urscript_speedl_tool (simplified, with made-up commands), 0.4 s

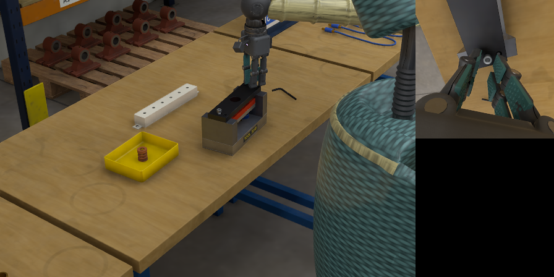R 117 911 1871, 0 100 0, -46 0 89, 22. Base. Camera 1051, -1 51 86, 100 3 0

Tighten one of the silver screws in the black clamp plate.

speedl(in_tool([0.009, 0.026, -0.001, 0.01, -0.01, -1.87]), a=5)
rq_move(205)
set_base([0.000, 0.000, 0.000])
